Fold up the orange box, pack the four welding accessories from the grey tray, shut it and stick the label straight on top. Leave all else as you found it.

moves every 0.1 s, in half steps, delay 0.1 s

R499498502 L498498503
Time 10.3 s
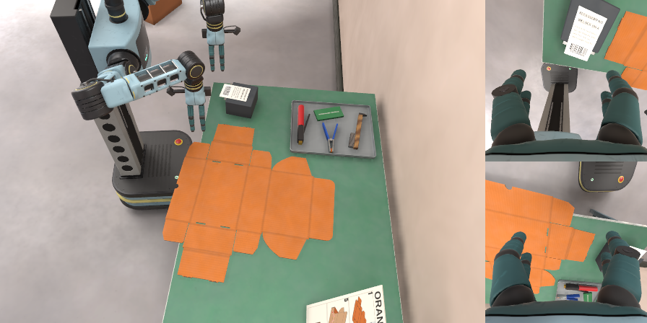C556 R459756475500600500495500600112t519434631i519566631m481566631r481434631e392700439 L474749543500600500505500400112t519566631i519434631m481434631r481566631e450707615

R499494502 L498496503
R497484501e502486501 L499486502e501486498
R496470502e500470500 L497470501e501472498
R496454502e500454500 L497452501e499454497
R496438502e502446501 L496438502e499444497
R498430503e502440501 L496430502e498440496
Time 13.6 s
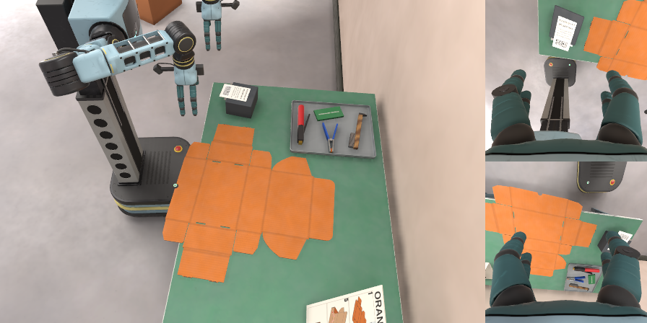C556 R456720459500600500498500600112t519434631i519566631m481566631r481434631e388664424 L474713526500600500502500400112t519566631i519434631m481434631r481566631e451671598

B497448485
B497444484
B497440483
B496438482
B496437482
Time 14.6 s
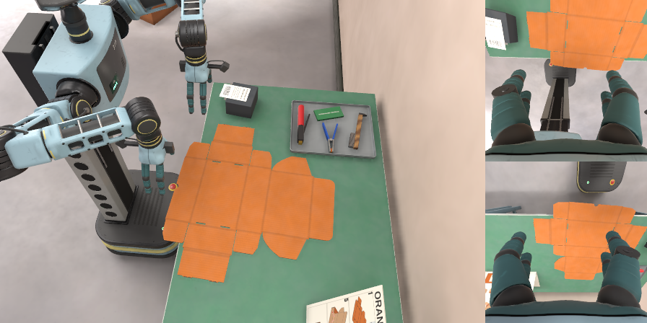C556 R441720389500600500510500600112t519434631i519566631m481566631r481434631e369664363 L466713454500600500490500400112t519566631i519434631m481434631r481566631e452671528

B497446485
B497450485
B498454487
B498459488
B498466490
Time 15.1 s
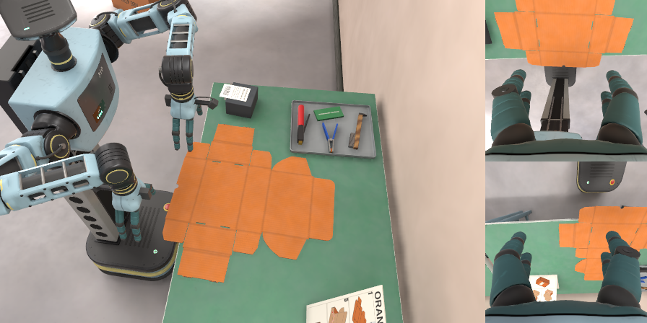C556 R431720357500600500515500599112t519434631i519566631m481566631r481434631e358664336 L459713421500600500485500401112t519566631i519434631m481434631r481566631e450671496

B498472492
B499479494
B499486496
B500493498
hold
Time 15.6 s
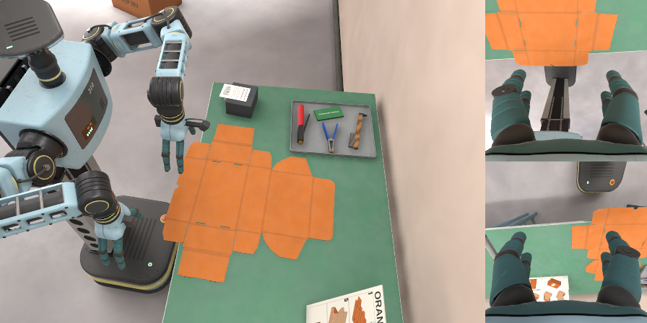C556 R425720342500600500518500598112t519434631i519566631m481566631r481434631e351664323 L455713405500600500482500402112t519566631i519434631m481434631r481566631e448671481

hold
hold
hold
hold
hold
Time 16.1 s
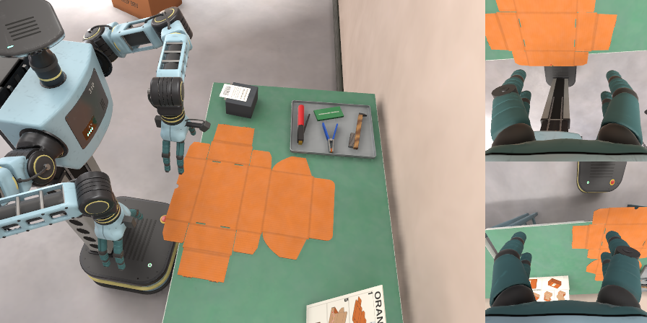C556 R425720342500600500518500598112t519434631i519566631m481566631r481434631e351664322 L456713405500600500482500402112t519566631i519434631m481434631r481566631e448671480

hold
hold
hold
hold
hold
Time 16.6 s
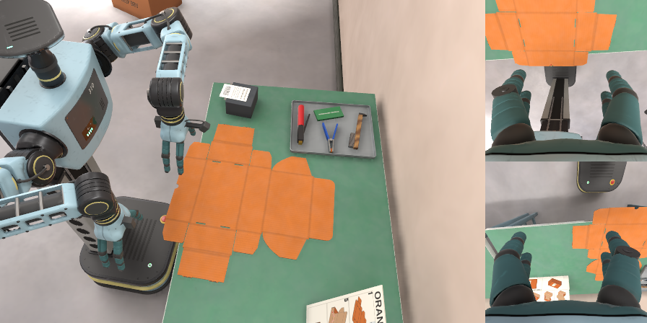C556 R425720342500600500518500598112t519434631i519566631m481566631r481434631e351664322 L456713405500600500482500402112t519566631i519434631m481434631r481566631e448671480

hold
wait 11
Rt500508500i500492500m500492500r500508500 L519506508482488517500t500492500i500508500m500508500r500492500
Rt500512500i500488500m500488500r500512500 L540512515464476536500t500488500i500512500m500512500r500488500
Rt500511500 L560518521447466551500t500488500i500512500m500512500r500488500
Rt500511499i500489499m500489499r500511499 L567520526440462556500t500489500i500511500m500511500r500489500
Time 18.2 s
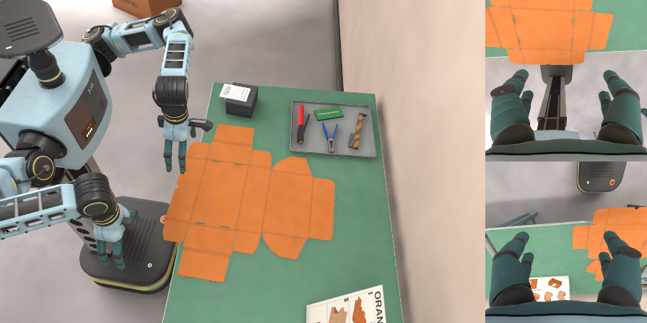C556 R425720342500600500518500598103t519441632i519560632m481560632r481440632e351664322 L457714405493600493487492401103t519559631i519440632m481440632r481560631e450673483

Rt500511500i500489500m500489500r500511500 L566522527439458555500t500489500i500511500m500511500r500489500
R501502506504498501500t500511495i500489497m500489497r500511497 L561524527441454552500t500489495i500511497m500511497r500489497
R513514521529492500500t500513488i500488490m500488490r500512490 L560526526441452549500t500489489i500511492m500511492r500489492
R530528542555484501500t500517482i500486485m500486485r500514485 L559528527442450550500t500483483i500513486m500513486r500487486
R549542557569482491500t500514484i500485483m500485483r500515483 L559532530443446549500t500486484i500515483m500515483r500484483
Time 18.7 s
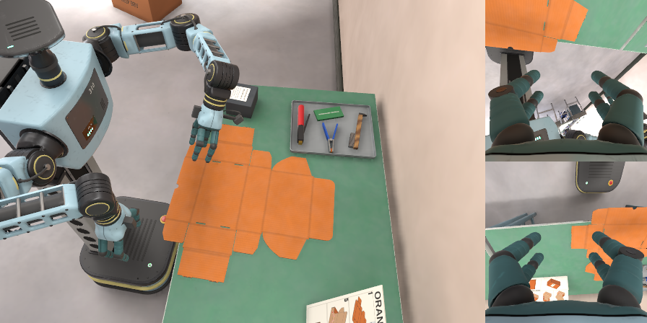C556 R426720343500600504517496598068t519459627i519543629m481543629r481457629e352665321 L470718408467580450523456413069t519542627i519457629m481457629r481544629e455691503

R560552562570486482500t500510489i500488487m500488487r500512487 L557534533449442548500t500489489i500513486m500513486r500487486
R565556561563494467500t500507494i500490490m500490490r500510490 L554536534451440544500t500493493i500510489m500510489r500490489
R565560561553502456500t500503497i500493494m500493494r500507494 L550536536454440544500t500498498i500507494m500507494r500493494
R569560558545514448500t500503499i500498498m500498498r500502498 L546538538459438543500t500497498i500502497m500502497r500498497
R573564553535522444500t500501500 L546538538467436543500i500503498m500503498r500497498
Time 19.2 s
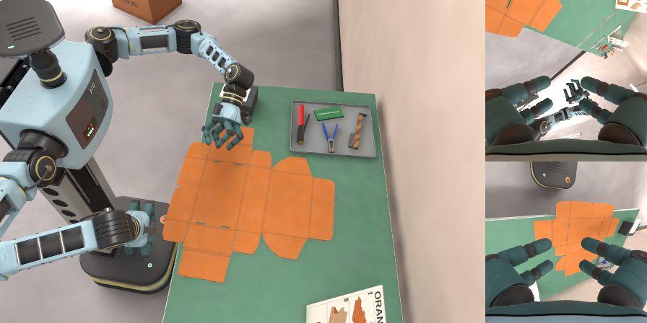C556 R438730354510588546505453588034t519476609i519526610m481526610r481474610e356682314 L481723412473546415567446449034t519525610i519474611m481474611r481526611e451709520

R579566548521526447500t500503499i500497499m500497499r500503499 L545540540471436543500t500497498i500504498m500504498r500496498
R583568541506528451500t500501500i500500499m500500499r500500499 L547542541473434544500t500499500i500501500m500501500r500499500
R585568538492526458500t500502499i500496498m500496498r500504498 L556556552479418553500i500501500m500501500
R585564535485524466500t500499501i500499500m500499500r500501500 L563566561487408559500
R563544525485518476500t500499500 L548554554492424548500
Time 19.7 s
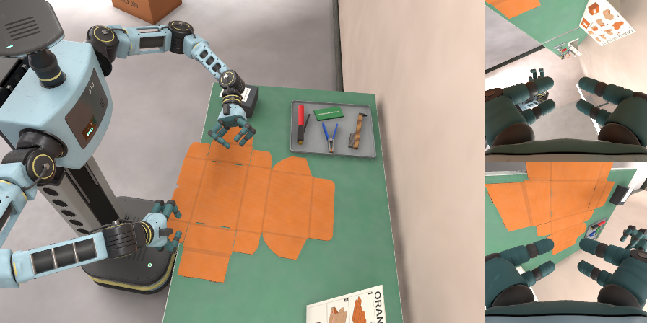C556 R454743364544573553500441581029t519478609i519524609m481524609r481476609e357690312 L492731420505524403594465496029t519523609i519477609m481477609r481523609e441718533

R539522514
hold
hold
L499498502500498500500
hold
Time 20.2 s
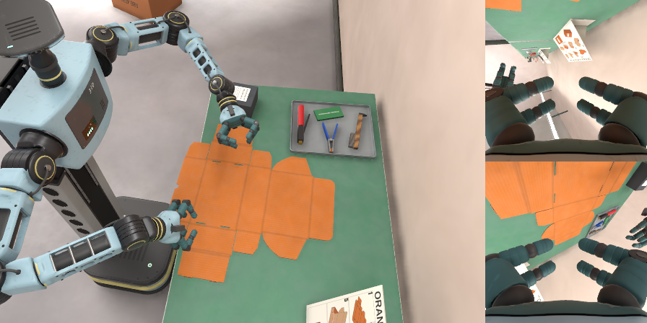C556 R463749366555571544500447585030t519477609i519523609m481523609r481477609e362705312 L499738426532524408595485529030t519523609i519477609m481477609r481523609e438714539

hold
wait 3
R496498502
R494498501 L496498502
hold
R496498502
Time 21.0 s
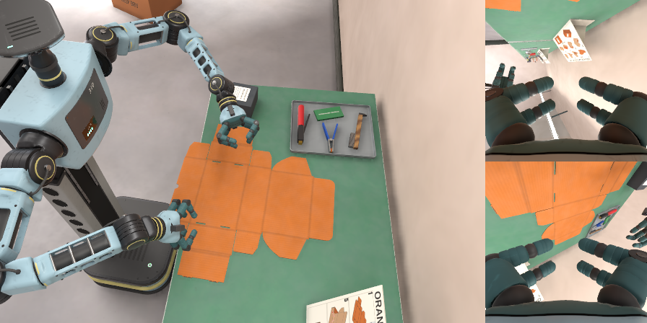C556 R463749366556571544500447585030t519477609i519523609m481523609r481477609e362704312 L499738426532524408595485529030t519523609i519477609m481477609r481523609e438713539

R496498502
hold
L499498502
hold
R509502504510498492500 L504504508494492506500
R528508509529496478500 L518516517484474513500
R545514511542500466500 L530528527478458522500
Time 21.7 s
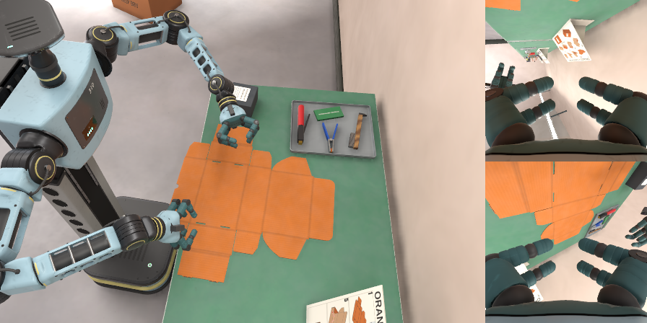C556 R463749367556569546499445583030t519477609i519523609m481523609r481477609e362704312 L499738427533524409594487531030t519523609i519477609m481477609r481523609e438713540

R557518512547506455500 L537536535479448527500
R559522508541518450500 L538540540487444530500e518446495
R559526506532530452500 L538544544495442533500e526428486
R553530504520538463500e508570520 L534544547505448532500e528426480
R541522511512534472500e512540511 L526540544512456529500e526428476
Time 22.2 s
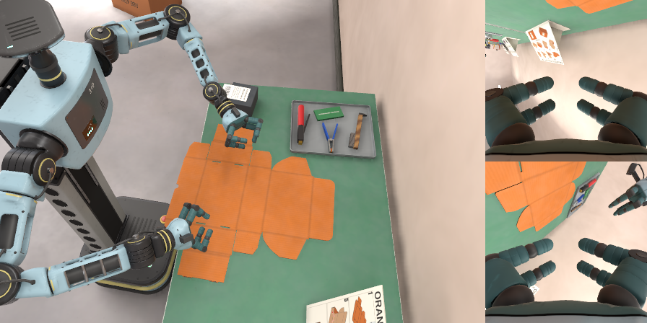C556 R475752369576535555485427567030t519477609i519523609m481523609r481477609e362717314 L507745433558523422578509561030t519523609i519477609m481477609r481523609e439708540

R529514517506526480500e505568528 L522534539517466526500
R523506516504522483500e488606554 L518530534516472523500
R526512508497528491500e475652591 L517532536521474526500
R534520499488538497500e480672631 L519540544527472535500e523422455
R539528495479542505500e502662648 L521548555536470546500e526408440
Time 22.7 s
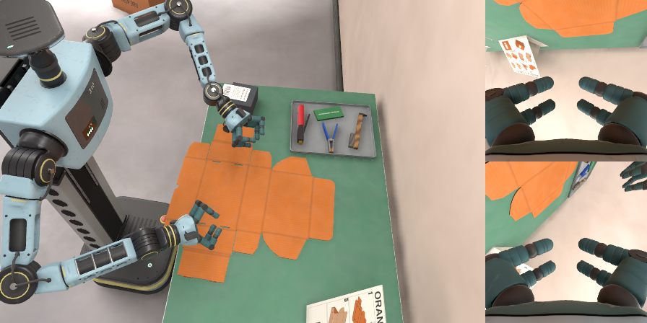C556 R482755372588524541488427567030t519477609i519523609m481523609r481477609e362733321 L512753441568542440561514578030t519523609i519477609m481477609r481523609e444696536

R545532494470542516500e529628640 L526558566543470558500e526398421
R543532497463534526500 L524558569543472565500e523398405
R539528500462524532500 L523552566536476565500e520420405
R533524501461514536500 L519542558530480563500e520466431
R532524500461504544500e595488501 L517544557522480568500e523536470
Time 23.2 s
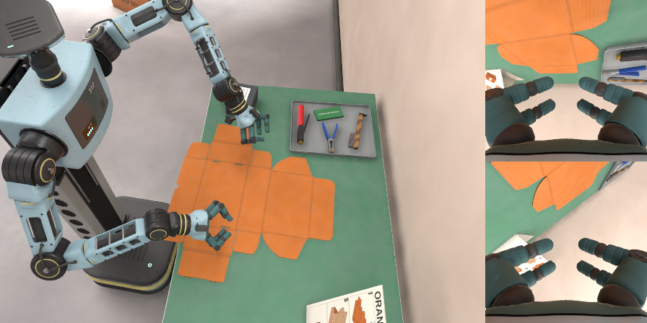C556 R490762370590541514513443581030t519477609i519523609m481523609r481477609e367756344 L517766455554578468540510591030t519523609i519477609m481477609r481523609e448679522

R533528498458494556500e615466486 L513554564515478582500e527600489
R535534495459482569500 L502578562500482582500e526628493
R534538492461472583500 L494602544485492562500
R532538488474464593500 L492622523475500537500
R529538486493460604500 L492630512470504516500
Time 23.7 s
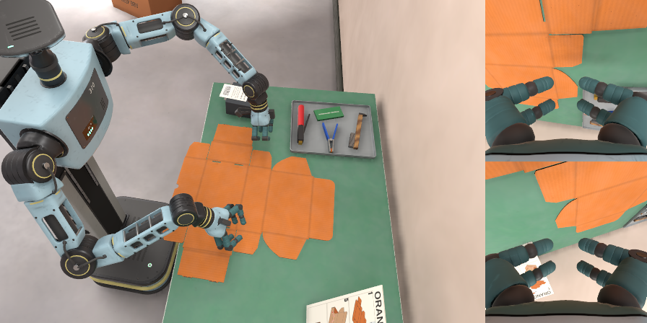C556 R497770369564576505523475594030t519477609i519523609m481523609r481477609e389751343 L519780465515596476523520595030t519523609i519477609m481477609r481523609e452693518

R518548488509462590500 L494612508474504507500
R507574493523472559500 L496574507
R498602496528482526500
R493624496530490506500
R493610493526496498500
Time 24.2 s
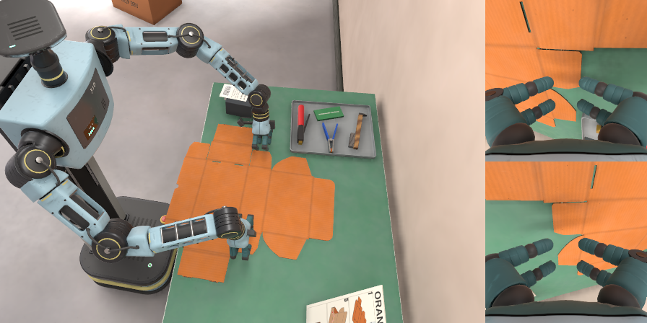C556 R500785368521595522513475596030t519477609i519523609m481523609r481477609e411739349 L518797467509593463523534591030t519523609i519477609m481477609r481523609e452710517

R495574497
R498538496
hold
hold
hold
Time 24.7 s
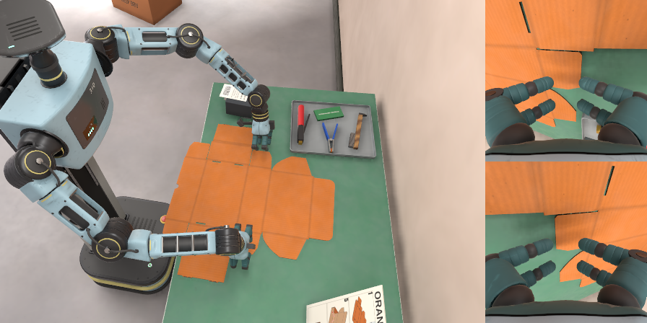C556 R499797367522593530512466593030t519477609i519523609m481523609r481477609e410742351 L518797466509593463524534591030t519523609i519477609m481477609r481523609e452710517

hold
R497498501
R497498501
L498498499
hold
hold
L497498498
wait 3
R499514504503498499500 L494512501498500499500
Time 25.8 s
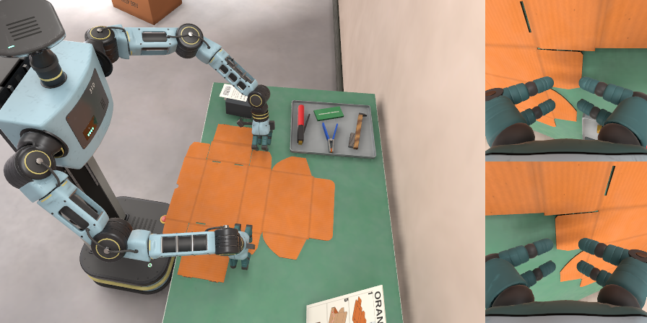C556 R499797367522593530512467594030t519477609i519523609m481523609r481477609e410742351 L518797466509593463524534591030t519523609i519477609m481477609r481523609e452710517

R499528509506498499500 L492528502496498499500
R500542514506496499500 L490542501494498501500
R501542517506496499500 L490544501494498501500
R501532517 L492534494e499520480
R501518517 L491518489e504514483
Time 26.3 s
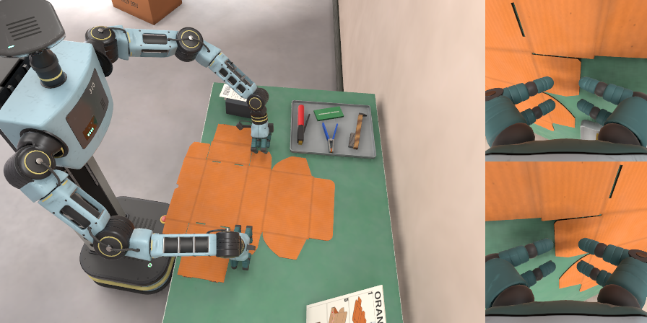C556 R500802369522592533510464593030t519477609i519523609m481523609r481477609e411742354 L517802466509592461523536590030t519523609i519477609m481477609r481523609e451714516

R499508519501500498500 L492506483e504504483
R499500516 L492500483
R498490513503500499500 L494492487497500501500
R498482511506500499500 L495482489494500501500
R499472509510498499500 L495472489489502502500
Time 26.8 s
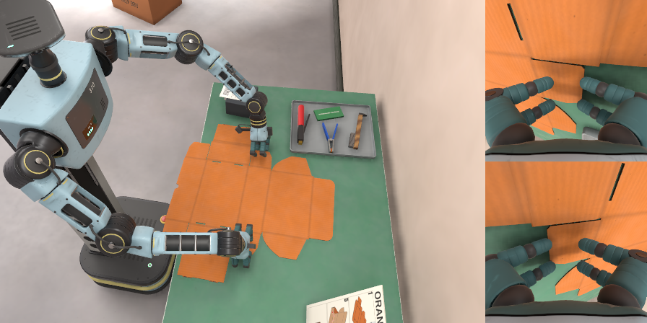C556 R500804372522591534509463593032t519475609i519523609m481523609r481477609e412742355 L517804464509592461523536590031t519525609i519477609m481477609r481523609e451715514

R499462509514498497500t500503499 L495462489486502503500
R500454514517498497500t500504499 L494454487482502502500t500496498
R500454514518498495500t500505498 L494454487482502502500t500495498
R496486502514498497500 L497486498t500494497
R494522487t500506498 L499522512t500494497
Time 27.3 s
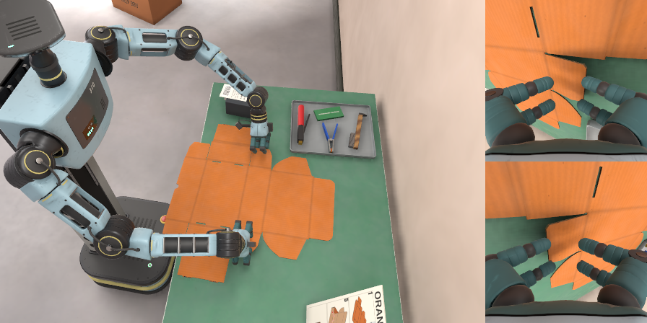C556 R500797373523588541508456590032t519474610i519523609m481523609r481477609e411742353 L516797463508588453523544587033t519526610i519477609m481477609r481523609e450713518

R495542482 L501542517t500494498
R496542488t500504499 L499542512
R497524501 L496524499t500497499
R498506513 L493506488
R499480519e502504508 L493480481t500499500e507484497
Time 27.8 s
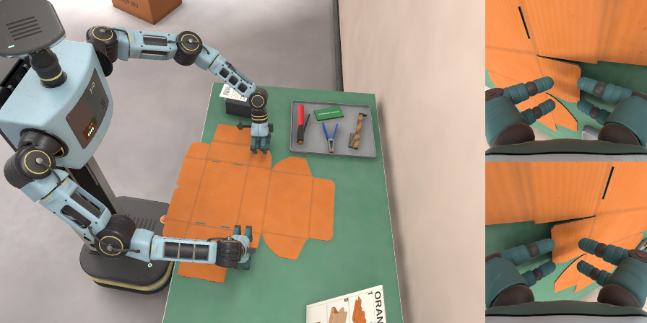C556 R500803371523586545507453588028t519479608i519523609m481523609r481477609e412742354 L517803465507587450523547585027t519521608i519477609m481477609r481523609e450718517

R500454524t500501500e499504504 L492454476497500501500t500499500e507468507
R502436533508500498500 L491436467492502502500
R504426541517498497500t500505499 L490426457483502503500
R505430557525496495500t500506498 L487428443475504505500
R508438568531496494500 L485438432469504506500t500495499
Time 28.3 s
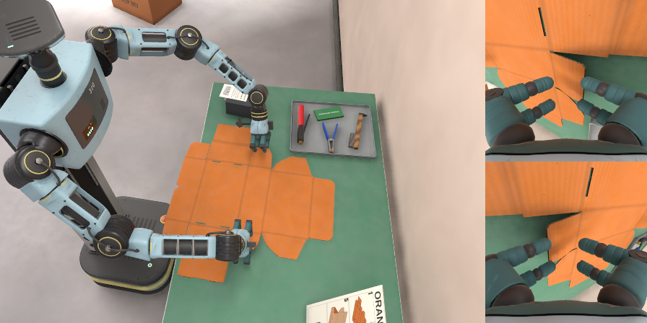C556 R500794374523585546506451587032t519475609i519523609m481523609r481477609e411742354 L516795462506585448524549584031t519525609i519477609m481477609r481523609e450713519

R508454578529496496500 L482454423472504505500
R510470582524498497500t500502501 L481470417476502503500t500498501
R508488578 L481488420t500500502
R508504570t500498502 L483504428t500503502e508508470
R505520564503502499500t500496503 L485522437498500499500t500505503
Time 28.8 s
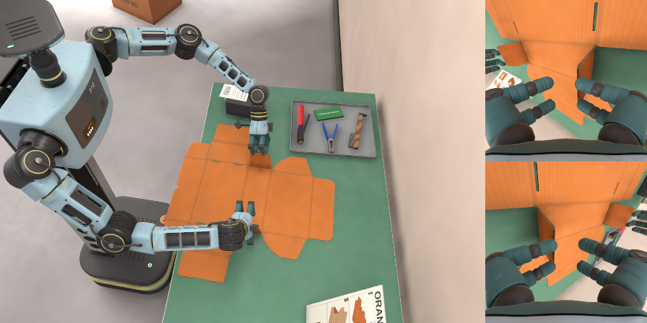C556 R503785388524577560502438578024t519482607i519523609m481523609r481477609e413742357 L514785448502577436524562575024t518517607i519477609m481477609r481523609e450713518

R505536561497502501500t500494503 L485536439503500499500t500506503
R508548560494502501500t500493503 L488544439504498498500t500505502
R509552559493502500500 L488552439507498497500t500504501
R506558552493502500500t500497501 L489560449508498498500
R503562543491502499500 L490562457508498498500
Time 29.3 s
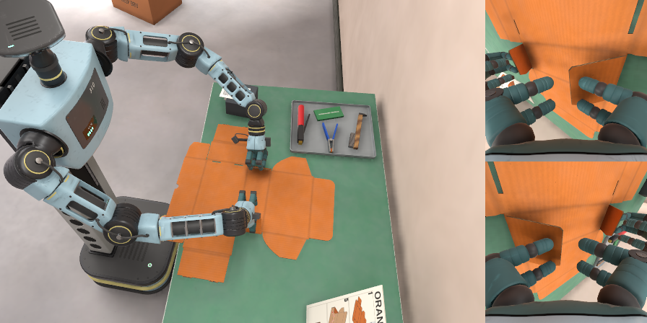C556 R505791400524577559503439579030t518477610i519523609m481523609r481477609e415743364 L511791436502577437524561575030t518523610i519477609m481477609r481523609e452716510

R501554527493502500500 L492554473507498497500
R498532513 L496532485
R494480491 L499480509t500499500
R487430469t501500500e485510468 L498432532e509448552
R467402449497500501500t500501500e465522445 L485402558504498498500
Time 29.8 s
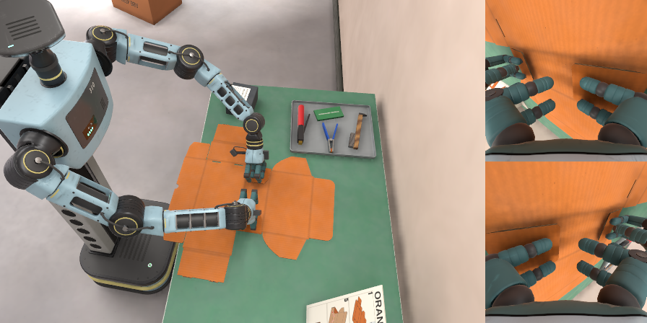C556 R506800405524580555504442581031t518475610i519523609m481523609r481477609e417742368 L510800431503580440524558578031t518524609i519477609m481477609r481523609e452720503

R439400440494500501500t500501499 L462398575507498500500
R409418434489502502500 L434416591513498499500
R388440437486502503500t500501499 L414438596514498500500t500499499
R374468440483502503500 L398466598516498498500e456430605
R368492445482502505500 L390492595517498499500
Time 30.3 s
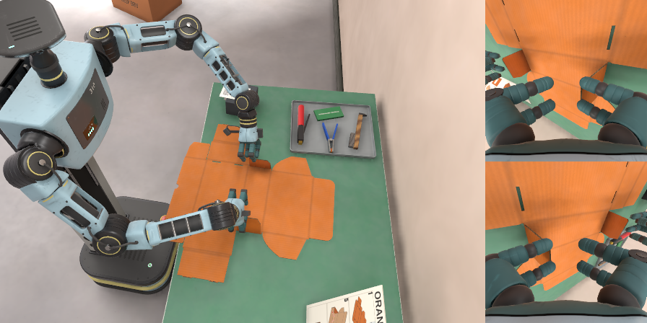C556 R494783394525582551505446584030t519476609i519523609m481523609r481477609e405748355 L504783445506583444524553581030t518524610i519477609m481477609r481523609e450703523

R366520449482502505500e389526443 L388518588517498499500e444480587
R367540454482502505500 L388540584517498499500e438508581
R369554458482502505500 L389552580517498499500e438526574
R370558461482502505500 L390556578518498498500e434530569
R370560461482502505500 L390558578518498498500e429532566
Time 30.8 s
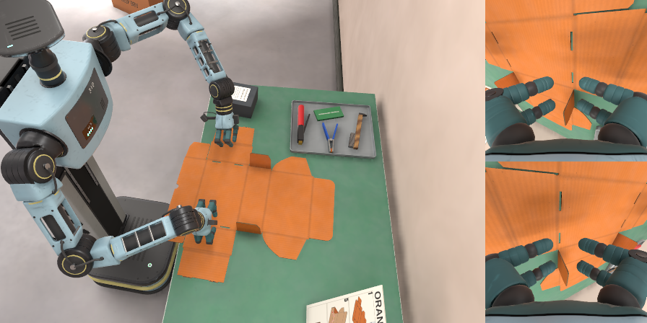C556 R469786384524588540508457590030t519477609i519523609m481523609r481477609e383753344 L483786463508588454523543587030t518523609i519477609m481477609r481523609e439699541

R376556462485502504500 L396554572517498497500e430532557
R408542472488500504500 L423540554
R446524483
hold
L496504502502500501500
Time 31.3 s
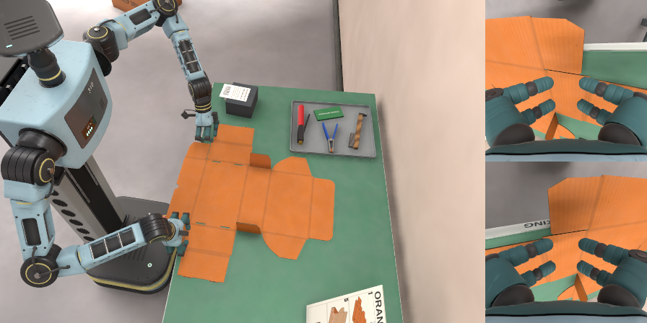C556 R448796378523592531510466593030t519477609i519523609m481523609r481477609e364752338 L466796476511592463523534591030t518523609i519477609m481477609r481523609e427704552

hold
hold
R496514502503500499500 L497514498
R497528505504500498500 L498530496497500501500
R497542508506500499500 L497542493494500501500
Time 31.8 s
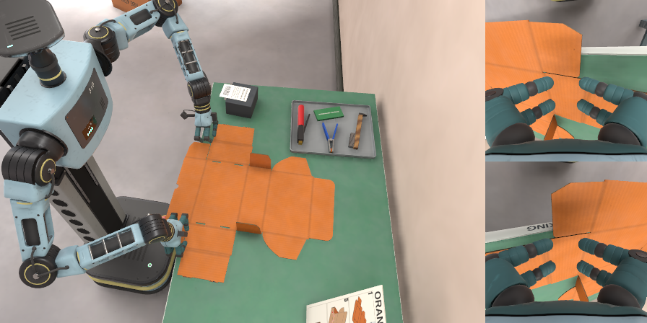C556 R448797377522593531510466594030t519477609i519523609m481523609r481477609e363751337 L465797476510592463522534591030t518523609i519477609m481477609r481523609e427704552

R499544509506500499500 L497544491
R501532513 L495534489494500501500
R502518516 L494520487
R501508517 L494508484
R501502517 L497500483
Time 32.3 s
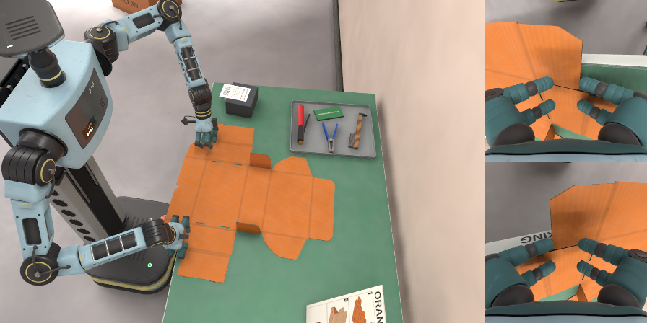C556 R448804380522591534510463592030t519477609i519523609m481523609r481477609e362753340 L465804475509591460522537590030t518523609i519477609m481477609r481523609e430707549

R501492513503498499500 L497492486498502499500
R501484510506498499500 L498482489496502499500
R499474509511498498500 L498472489490502501500t500498500
R499464509514498497500t500504499 L498462489487502501500
R498456513517498497500 L494454487482502502500t500496499
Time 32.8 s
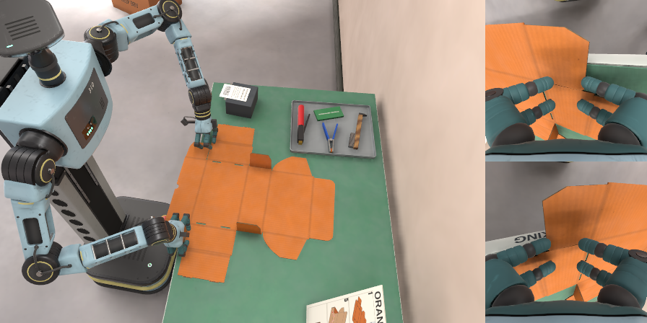C556 R449803381522591536509462592033t519474610i519523609m481523609r481477609e363753340 L465803473509591459523538590033t519526610i519477609m481477609r481523609e430707549

R498458513519498496500t500505498 L494456487482502502500t500495498
R497488501t500506497 L498486499t500494498
R494522487t500507497 L500522514t500494497
R495542482 L502542518t500494497
R494542487 L498542513t500495498
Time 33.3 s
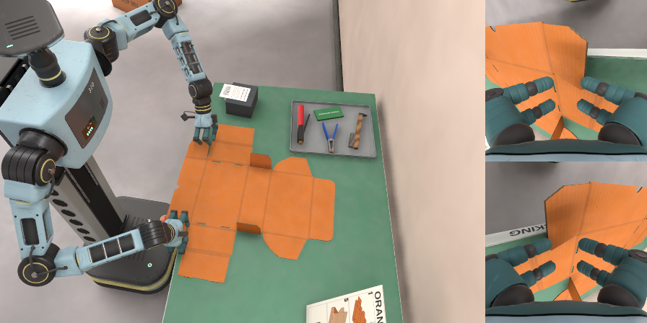C556 R448798381523587544506453588030t519476609i519523609m481523609r481477609e361752339 L465798473507587451524546585031t519524609i519477609m481477609r481523609e427706552

R498526499 L497526501
R499508512 L495508489
R501480520 L495480482t500499500e508492496
R500456524t500501500 L494454477497500501500t500499500e501482503
R503436531508498498500 L493434467492502502500t500497500
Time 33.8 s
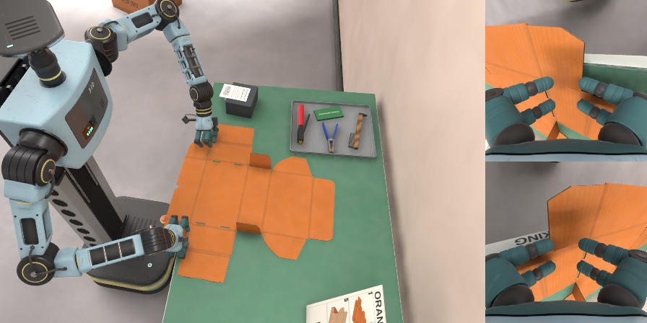C556 R448802380523586545507453588030t519477609i519523609m481523609r481477609e361753339 L465802474507587451524547585030t519523609i519477609m481477609r481523609e428707551

R505428542517498497500 L492426458483502503500
R506430555527496496500 L489430444475504505500
R508438568532496495500t499505499 L487440433469504506500t500494499
R509454576529496496500 L485454422471502504500
R510470582522498496500t500503501 L485470418476502503500
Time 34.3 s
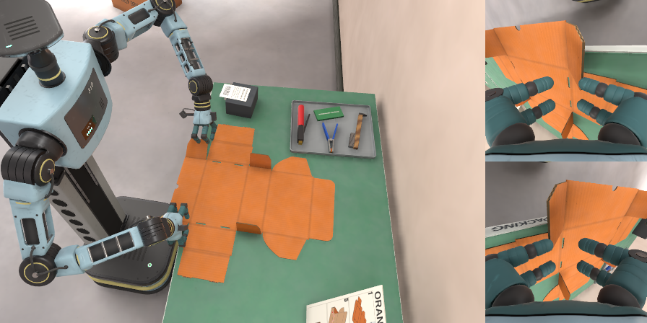C556 R449789387523582553504445583028t518478607i519523609m481523609r481477609e363753339 L463789467504582443525555580028t518521607i519477609m481477609r481523609e426704553

R511488577514500497500t500500502 L485488422t500501502
R510502572t500498502 L486502431t500504503
R507520565t500495503 L487520436498500499500t500506503e548504460
R506534562498500499500t501494503 L486534438501498498500t500507504
R509546562496502499500t501493503 L486548438504498498500t500508504
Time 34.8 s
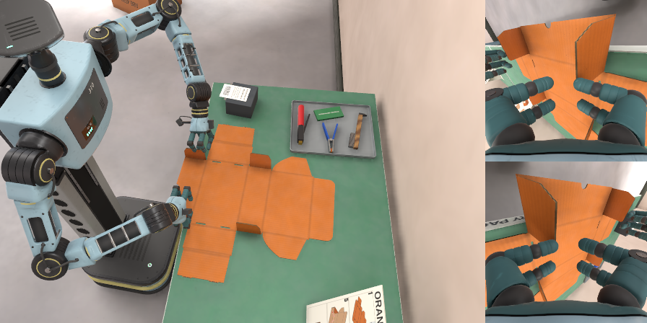C556 R452786402524576560502438578024t518482608i519523609m481523609r481477609e367757345 L461785453502576435524562574024t518517607i519477609m481477609r481523609e432706548

R509550559493502500500 L487552441507498497500t500505502
R506558552493502500500t500497501 L487558448507498497500
R504562541493502500500 L489562459507498497500t500502500
R501554527493502500500 L493552471
R501532513 L496534485504498498500t500506502i500494503m500494503r500505503
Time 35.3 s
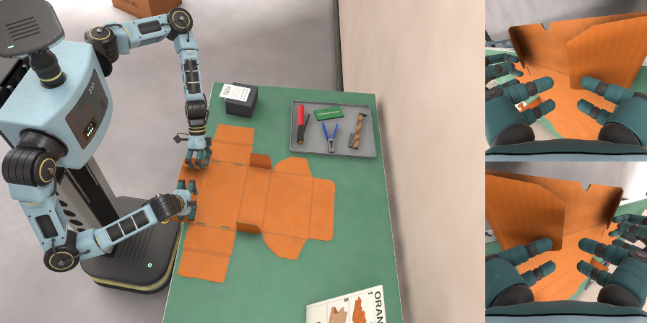C556 R454796412524578557503441580031t518475610i519523609m481523609r481477609e370761352 L459796442503579438524559577032t518525611i519477609m481477609r481523609e441710537

R497480491 L500486507t498520515i500481518m500481518r500518518
R495430465t500500499 L503444524503500499500t497532522i500476522m500476522r500523521
R500402435497500501500 L514422529506500499500t497527521
R507400411493500503500t500501499 L526424522511498498500t496520511i500490508m500490508
R519416390489502502500 L535440505519498496500t497509502e514454490
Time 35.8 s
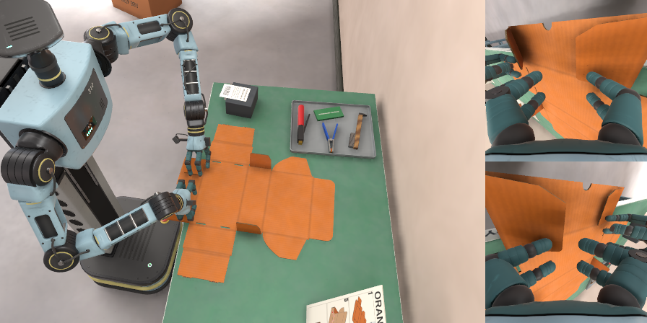C556 R453792410525580555504442582031t518475609i519523609m481523609r481477609e370760350 L459793443504581441524557579071t517544631i519456629m481456629r481543628e441708538

R524434374486502503500t500501500e519464450 L541456486529496496500t499501501
R526464364483502503500t500501500 L543474471536494493500t501500500
R527492359483502503500 L546488464541494493500t503496499
R524522360483502503500 L546500461543494497500t504495498
R524544364484504502500 L542508459541494503500t503496498
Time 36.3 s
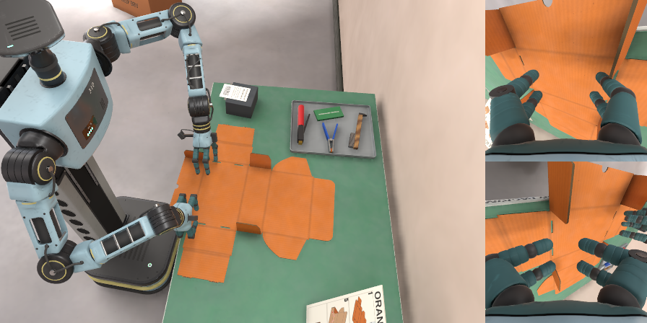C556 R458781386523585548506450586030t518477609i519523609m481523609r481477609e373753340 L467785441508590457523541588082t516551633i519453631m481453631r481547631e447701531

R521556367484504502500 L536516457540496508500
R520564369484504502500 L533520455541496511500
R520564369484502502500 L529526457541496511500
R519564375484502502500 L526530457541496511500
R512546410 L522548464532498510500
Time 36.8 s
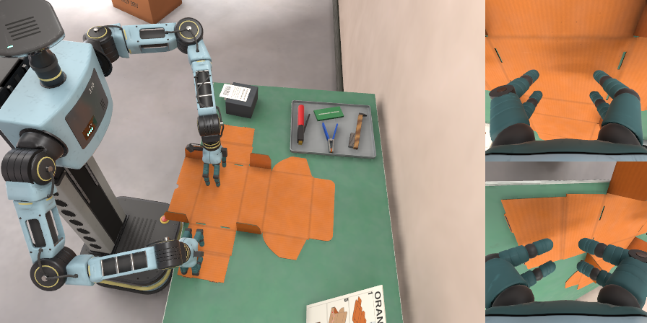C556 R462792359523589539509458591030t518477609i519523609m481523609r481477609e374748334 L475789433504599484519515597078t518547631i519453631m481453631r481547631e455701508

L515564474523498506500
L507564486
L502550497
L499536502
L499526502
